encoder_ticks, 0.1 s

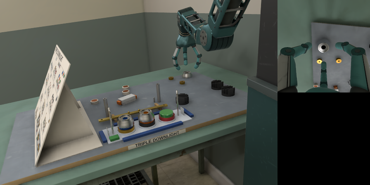R joints 0 30 79 -11 -70 -164, 609 -16 897, 0 0 -100, -96 27 0, 76, tips 0 -46 153, 40 23 152, -40 23 152. Torso joints 719. Base. Camera -470 389 1219, 92 -13 -36, -19 -98 -11
2044,2390,2944,1927,1250,182,76,0,-46,153,40,23,152,-40,23,152,719,0,0,2048

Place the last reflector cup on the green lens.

2044,2389,2937,1928,1260,181,76,0,-45,153,39,22,153,-39,23,152,719,0,0,2048
